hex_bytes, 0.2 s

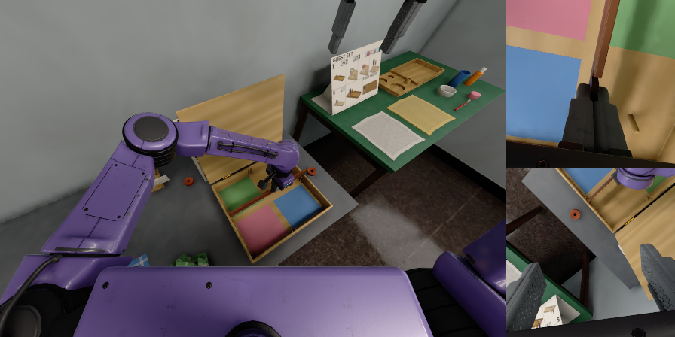R 209 145 379, 0 100 0, -100 0 0, 94. L 90 604 298, -2 100 -2, -53 0 85, 5. Base. Head 0 57. Camera 710, 0 84 54, 100 0 0

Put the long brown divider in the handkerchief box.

8008008008008008000007FA7F7844800800800FFF800800800800800
